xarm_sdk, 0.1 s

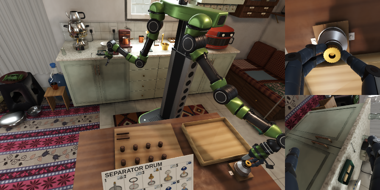R 445 -648 151, 50 -60 -62, 40 -47 79, 126, tips 0 -75 146, 12 74 147, -12 74 147. L 101 842 107, 0 1 -100, 86 -52 -1, 25, tips 0 22 145, 12 -20 146, -12 -20 147. Base. Camera 862 849 902, -43 -64 -64, -86 51 6
right.set_servo_cartesian([444.7, -647.9, 151.4, 128.1, 0.4, 40.2])
right.set_gripper_position(850)
right.move_thumb(0.0, -74.9, 145.6)
right.move_index(11.5, 73.7, 146.7)
right.move_middle(-11.5, 73.7, 146.7)
left.set_servo_cartesian([100.8, 842.2, 107.2, -179.5, -0.5, 58.9])
left.set_gripper_position(166)
left.move_thumb(0.0, 22.0, 145.1)
left.move_index(11.5, -19.9, 146.4)
left.move_middle(-11.5, -19.5, 146.7)
base.move(0.0, 0.0, 0.0)

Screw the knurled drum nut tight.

right.set_servo_cartesian([444.7, -647.5, 151.7, 128.2, 0.4, 40.2])
right.move_index(11.5, 73.6, 146.8)
right.move_middle(-11.5, 73.6, 146.8)
left.set_servo_cartesian([101.3, 840.3, 107.5, -180.2, 0.3, 49.6])
left.set_gripper_position(67)
left.move_thumb(0.0, 12.6, 142.4)
left.move_index(11.5, -14.5, 144.9)
left.move_middle(-11.5, -13.4, 144.6)
